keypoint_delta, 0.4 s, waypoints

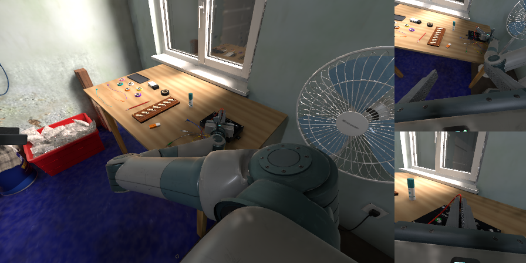R 136 498 694, 23 7 97, 97 0 -23, 6. L -470 289 302, 59 57 57, 80 -30 -53, 128. Camera 584, 0 67 74, 100 0 0

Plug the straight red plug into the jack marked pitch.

R500509500506499498494499501 L500500500500500500500500500
